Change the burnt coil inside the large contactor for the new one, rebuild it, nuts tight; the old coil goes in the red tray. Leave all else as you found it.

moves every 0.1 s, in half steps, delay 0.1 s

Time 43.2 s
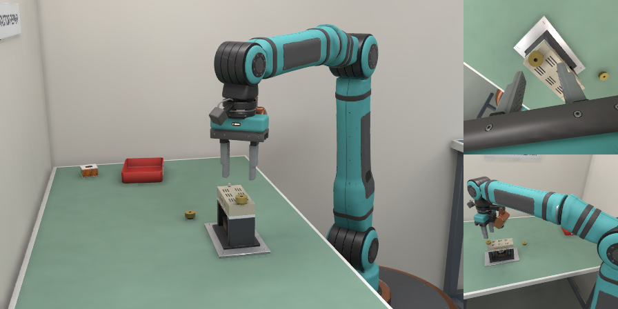C515 R504586522499600500405499532046

hold
R503502501
hold
hold
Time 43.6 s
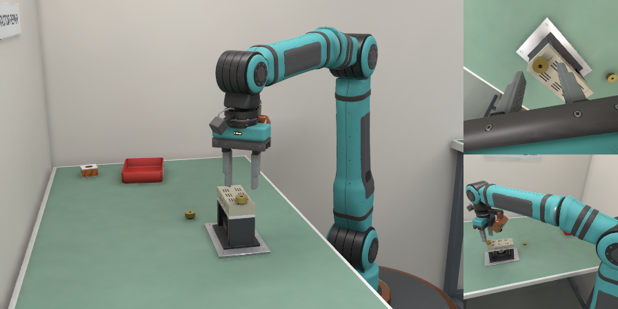C515 R505588521500600500406500533046

R503516501
R503534501
R503544501
R501542502
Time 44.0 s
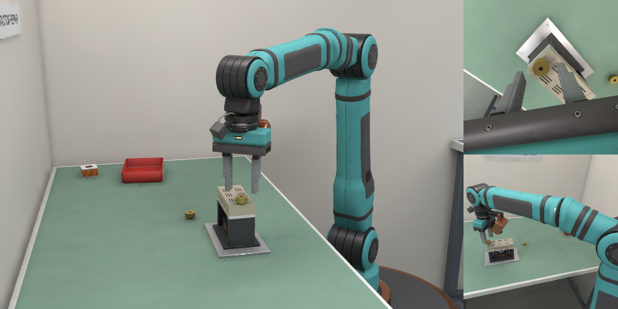C515 R505592521500600500406500533046

R501526504
R501514504
hold
hold
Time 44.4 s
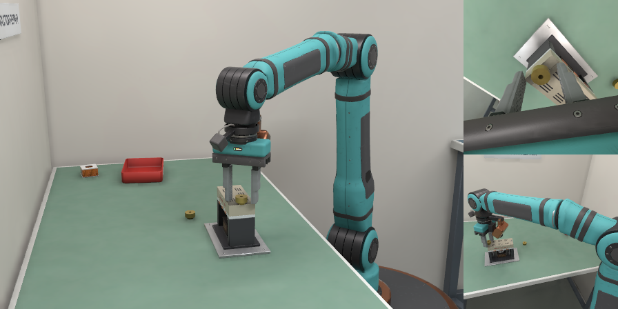C515 R505596521500600500406500533046

R503498501498500501460
R503496501498500501460
R503496501500500500460
R503496501500500500500
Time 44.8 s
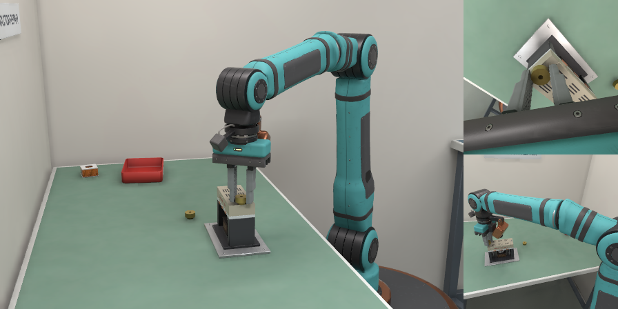C515 R505596521500600500406500533025

hold
hold
R503496501500454500500
R503496501500408500500
R503496501500370500500
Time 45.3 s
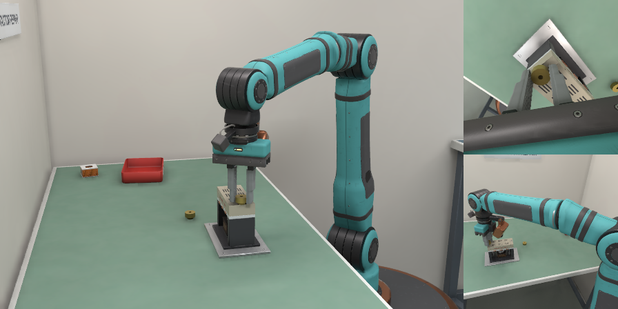C515 R505596521500600500401500515025

R502496502500354500500
R502496502500350500500
R503496503500348500500
R504496502500348500500
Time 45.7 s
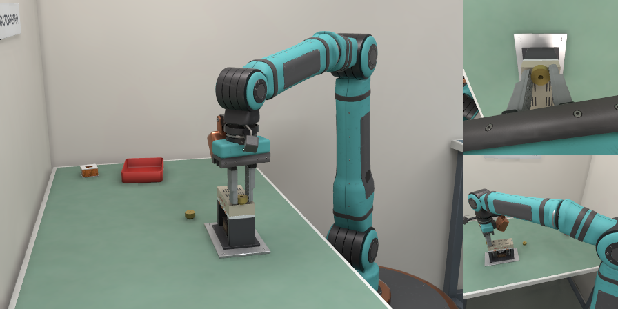C515 R505596521500600500420500440025

R503496502500348500500
R504496502500348500500
R504496503500348500500
R505496503500348500500
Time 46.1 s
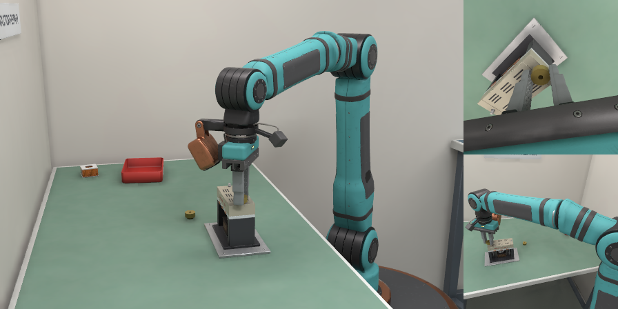C515 R505596521500600500491500400025

R504496504500348502500
R504496502500348502500
R503496503500348500500
R504496505500348500500
